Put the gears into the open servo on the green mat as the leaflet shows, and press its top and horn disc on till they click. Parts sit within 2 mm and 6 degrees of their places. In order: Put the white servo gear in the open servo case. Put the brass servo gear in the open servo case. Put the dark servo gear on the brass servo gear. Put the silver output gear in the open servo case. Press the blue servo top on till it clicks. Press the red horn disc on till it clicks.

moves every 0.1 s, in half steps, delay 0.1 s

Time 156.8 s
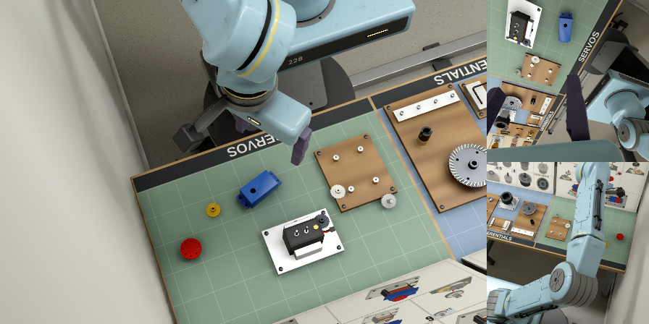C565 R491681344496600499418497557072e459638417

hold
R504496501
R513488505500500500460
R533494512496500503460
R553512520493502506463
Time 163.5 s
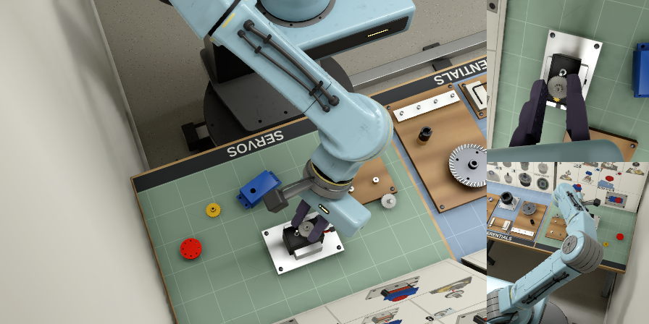C565 R509727325466588466431501572022e471650392

R498506500
hold
hold
hold
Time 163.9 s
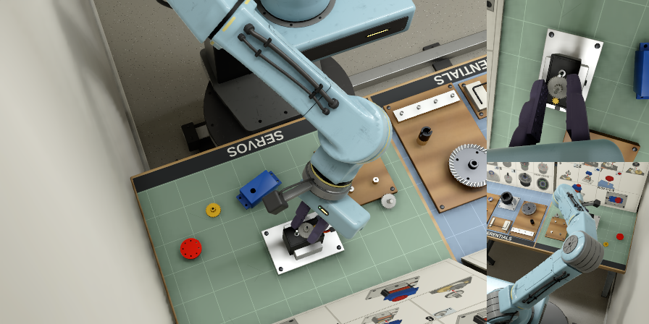C565 R509728325466588466430501572022e470651392

R498500500500500500510
R498500500500500500507
R500500500
hold
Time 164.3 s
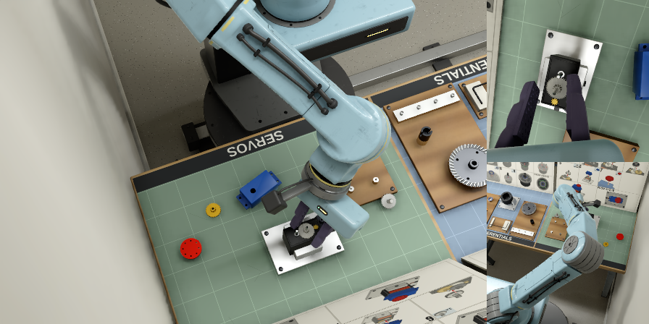C565 R509728326466588466430501572032e470651392

hold
R498498500
R496490503e495498505
R496476503e496490511
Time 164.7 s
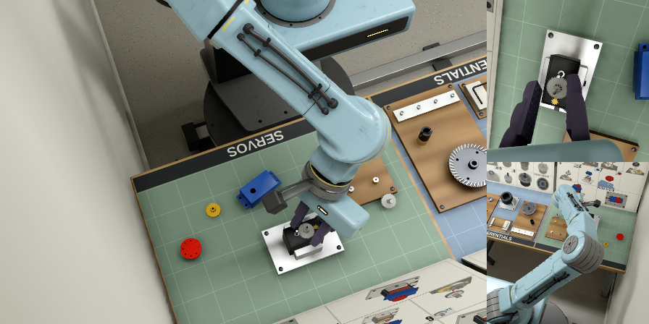C565 R508727326466588466430501572029e470651392

R486466511498500502500e493480526
R468460525496500503500e484470544
R447472539497500505500e469470557
R430490549497498505500e458476564
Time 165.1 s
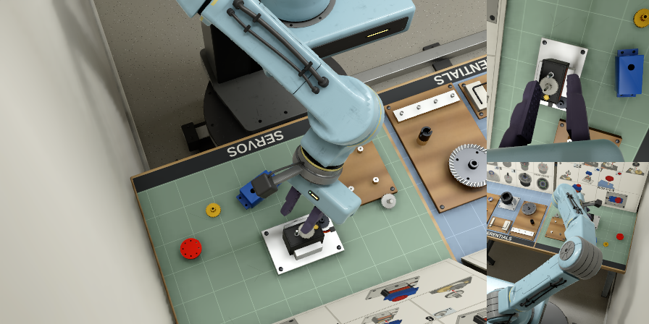C565 R501720331464586464430501572029e466645401

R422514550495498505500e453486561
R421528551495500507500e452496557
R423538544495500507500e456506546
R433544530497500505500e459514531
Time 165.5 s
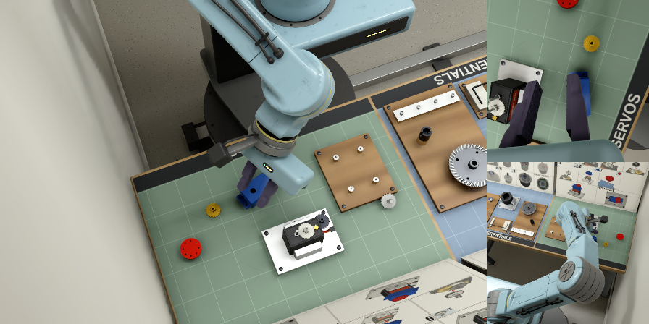C565 R485725342460583461430500571029e456644413

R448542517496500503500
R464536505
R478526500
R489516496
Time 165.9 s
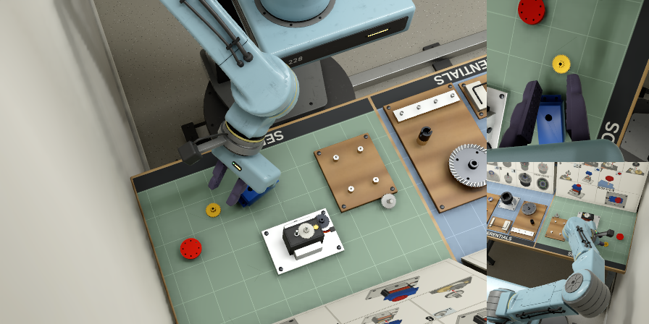C565 R476733344459582460430500571029e451648415

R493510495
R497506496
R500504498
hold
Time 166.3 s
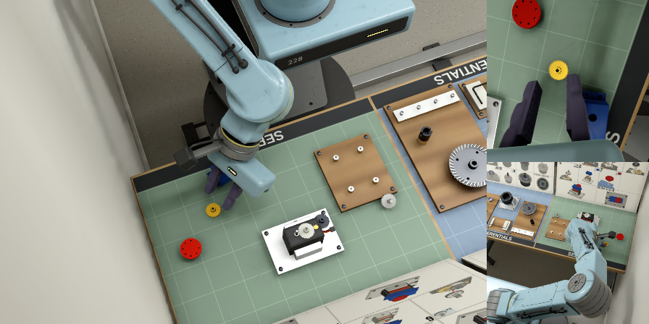C565 R475734343459582460430500571029e450649414

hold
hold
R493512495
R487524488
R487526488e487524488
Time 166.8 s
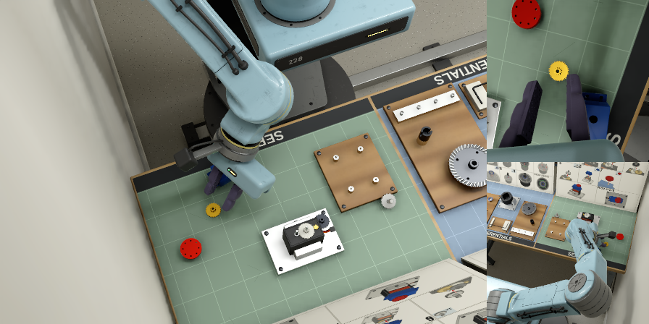C565 R474736342459582460430500571029e449651413

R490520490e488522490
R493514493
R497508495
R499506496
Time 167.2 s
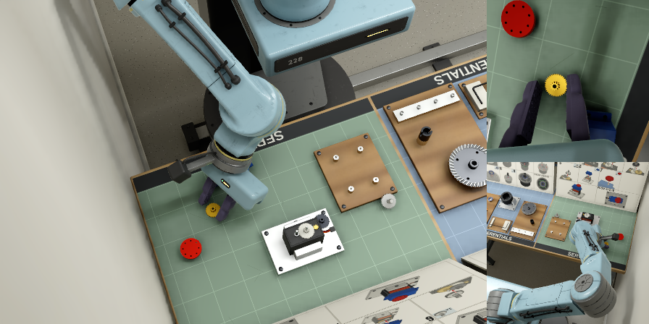C565 R472740340459582460430500571029e448654411

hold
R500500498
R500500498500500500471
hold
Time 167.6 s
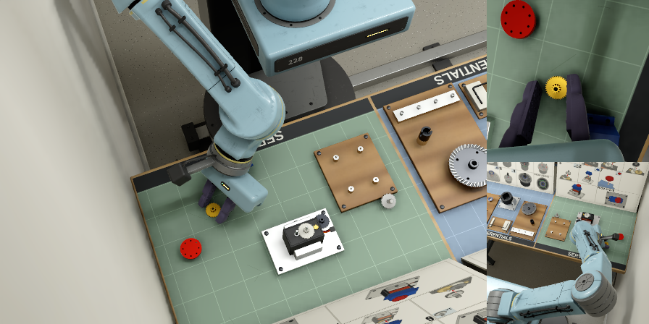C565 R472741340459582460430500571029e448654411

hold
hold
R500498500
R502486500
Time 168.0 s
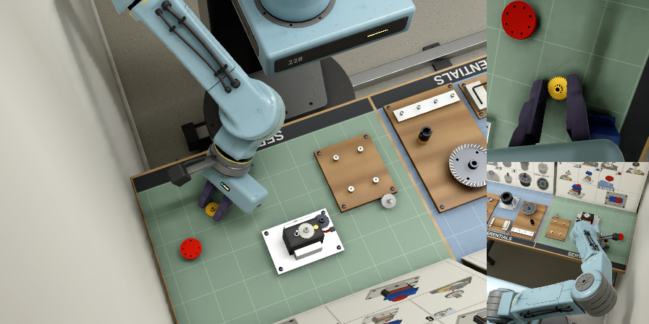C565 R472741340459582460430500571022e448654411

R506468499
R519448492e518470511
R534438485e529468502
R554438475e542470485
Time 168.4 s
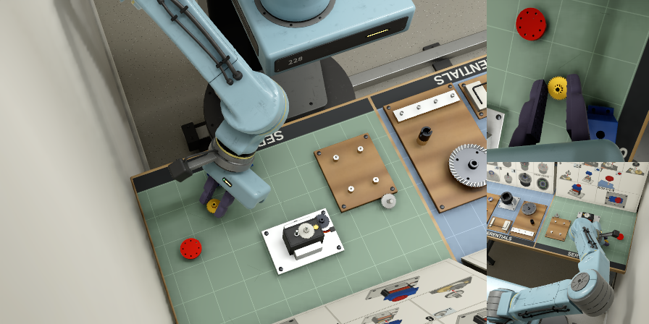C565 R475732339460582460430500571022e452648412

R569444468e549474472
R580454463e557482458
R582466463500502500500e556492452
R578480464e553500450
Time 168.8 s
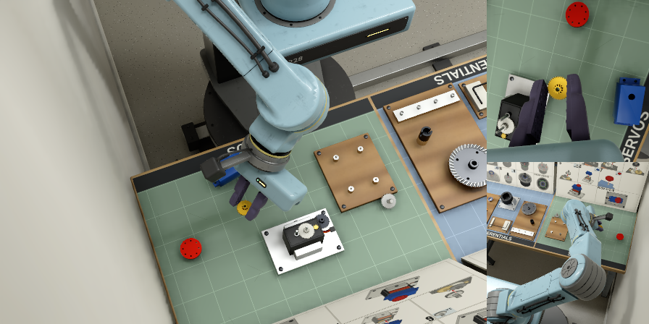C565 R493720330459582460430500572022e463644404

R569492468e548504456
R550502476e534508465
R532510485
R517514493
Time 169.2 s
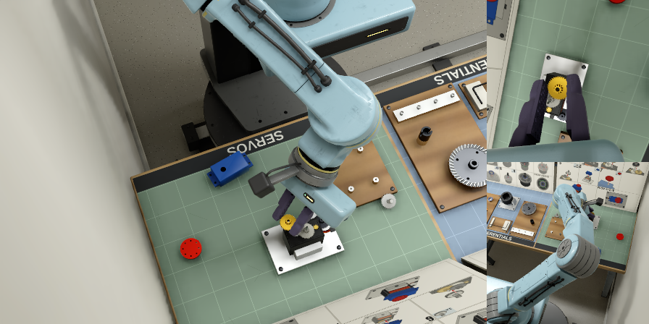C565 R504720325459582460430500572022e471646396

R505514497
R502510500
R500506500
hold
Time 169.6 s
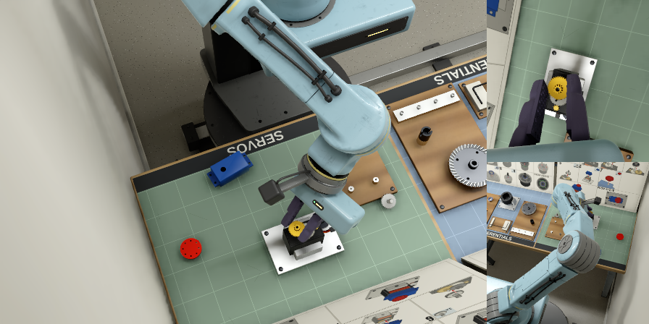C565 R505722324459582460430500572022e472647395

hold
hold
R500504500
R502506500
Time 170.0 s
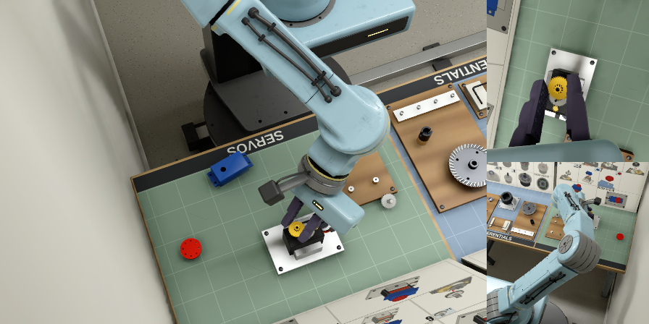C565 R505723324459582460430500572022e472647394

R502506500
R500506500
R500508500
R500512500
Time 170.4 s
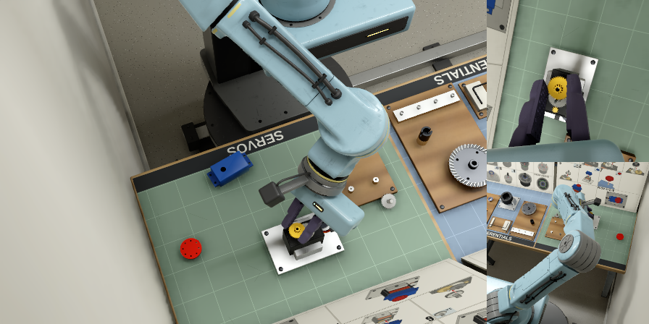C565 R505724324459582460430500572022e472648394

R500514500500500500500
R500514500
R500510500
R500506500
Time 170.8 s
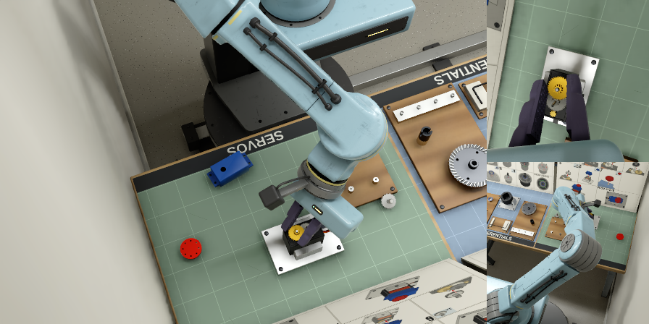C565 R505727324459582460430500572022e472649393

hold
hold
R500502500500500500510
R500502500500500500507
hold
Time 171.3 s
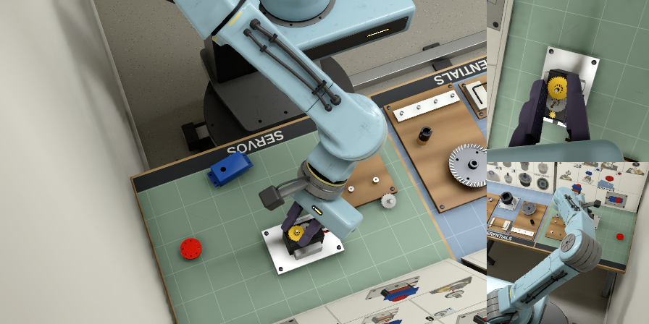C565 R505727324459582460430500572029e472649392

hold
R500498500
R498496500
R498490502500498498500
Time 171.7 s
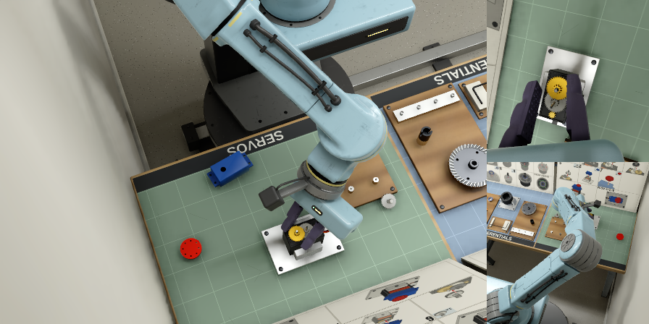C565 R505727324459582460430500572029e472649393

R503480505502496498500e490496512
R510478510505490497500
R517484515511484492500
R523490522514478489484
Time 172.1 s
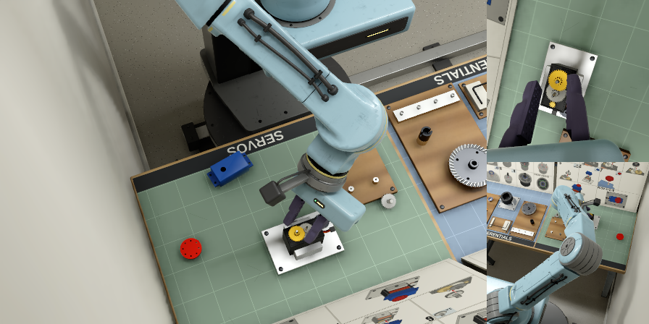C565 R507723326465585460425500566029e469648396

R528498525516474489500
R532506526518472488500
R529512525518474490500
R527516523518474490500e480522494
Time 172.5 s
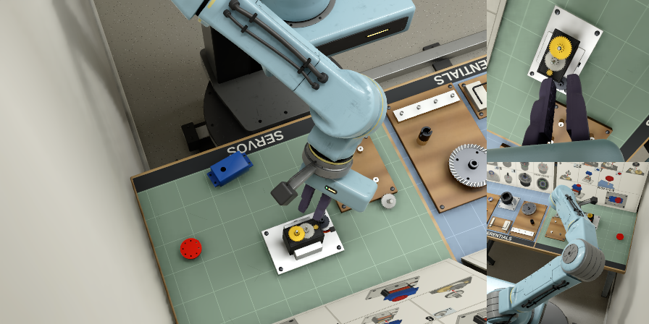C565 R514724332480592466413500550013e465649398

R524516520517476493500e482524489
R520518516515480493500
R517520511509486496500
R509520506506492499500
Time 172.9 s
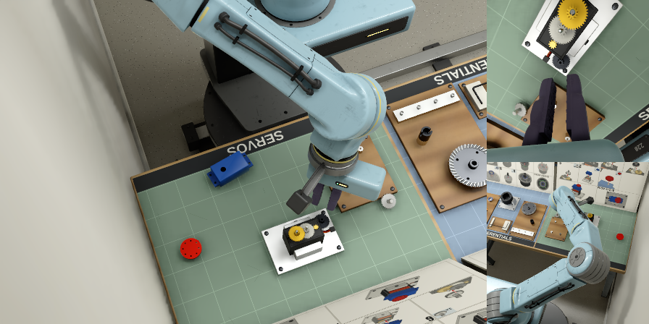C565 R518728335489596473407500536013e462653395

R504516501504496499500
R500512498
R500508498
R500504500
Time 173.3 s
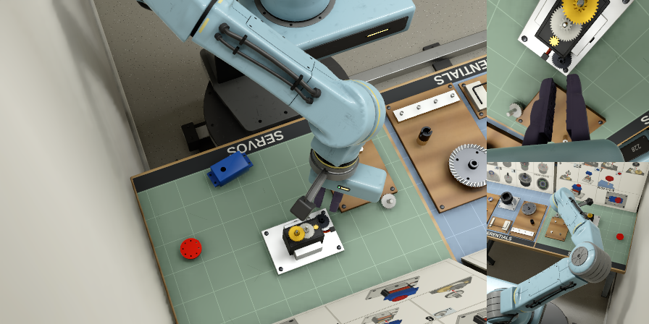C565 R519730335490596475406499534013e462655394

R500502500
hold
hold
hold
R499514496
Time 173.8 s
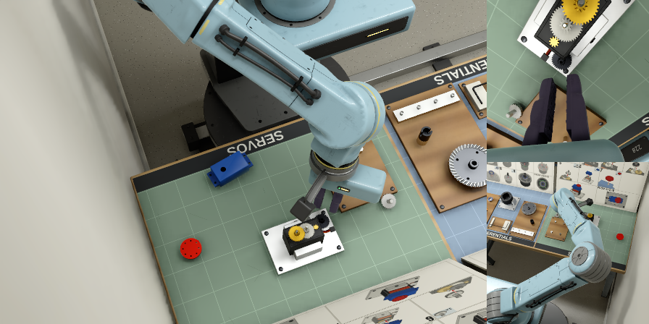C565 R519731335490596475406499534013e462655394

R498528492
R498532492498500498500
R499526494
R499518496e496516491
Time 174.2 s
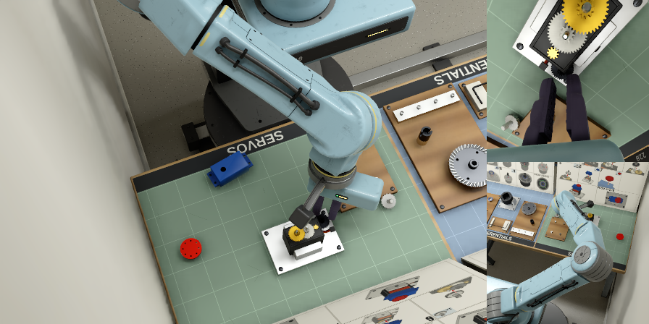C565 R518737334491596474406500534013e462658391

R501512496e496514493
hold
R500502500
R500502500500500500487
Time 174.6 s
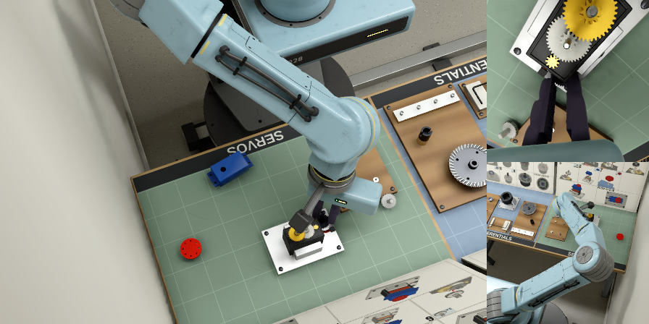C565 R518738333491596474406500534013e462660390

hold
hold
hold
R500498500
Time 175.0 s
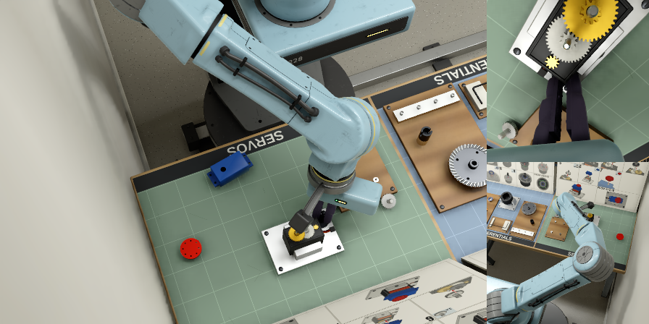C565 R518738333491596474406500534006e462660390

R500488502
R501476506
R502458510
R500442508e503468524
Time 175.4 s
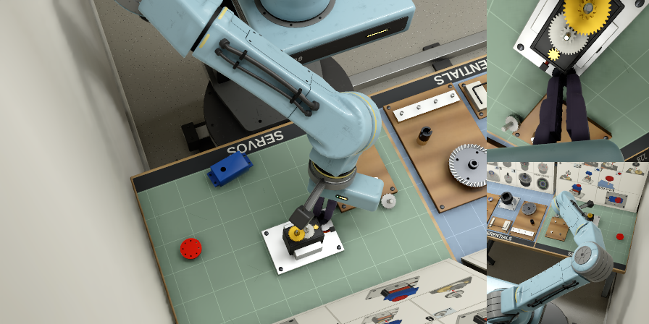C565 R519733334491596474406500534006e462657393

R485436489e500474522
R473444467502502500500e499482516
R470460461e500492508
R475478466
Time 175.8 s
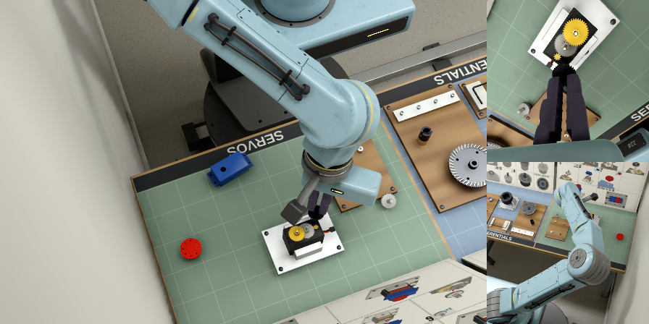C565 R513721329491596475406500535006e462653397

R481494475
R491504486
R496506493
R498506498
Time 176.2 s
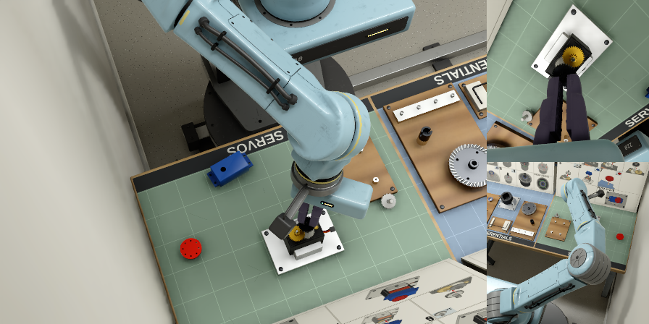C565 R511721326491596475406500535006e462653396

hold
hold
hold
R504502501
R506504501
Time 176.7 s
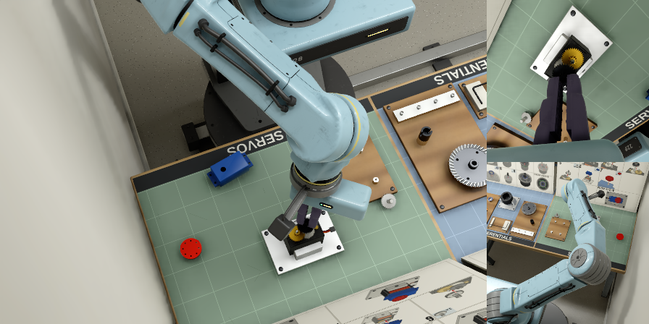C565 R511722326491596475406500535006e462654396

R504506499
R500506500
R500508500
R500510500
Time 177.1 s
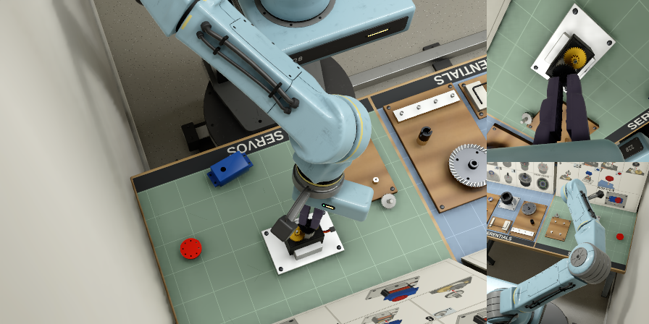C565 R512723326491596474406500535006e462654395

R500516500
R500520500
R500522500
R500520498
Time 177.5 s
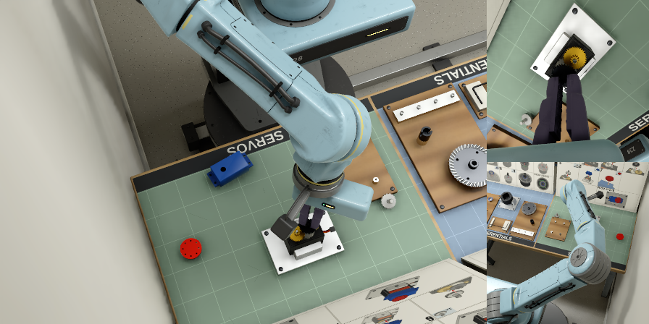C565 R512724326490596474406500535006e462654395

R502516498500500500500
R502510498500500500500
hold
hold
